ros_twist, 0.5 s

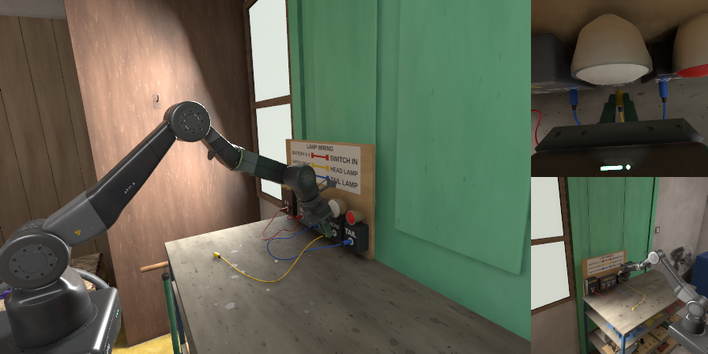R 818 76 69, 43 4 -90, 10 -100 0, 13. Base. Camera 354 -707 450, 31 93 -20, 94 -33 -7

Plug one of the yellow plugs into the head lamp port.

twist: {linear: {x: 0.028, y: 0.003, z: 0.000}, angular: {x: 0.01, y: 0.00, z: 0.00}}
gripper: {position: 0.000}
cmd_vel: {linear: {x: 0.000, y: 0.000}, angular: {z: 0.000}}
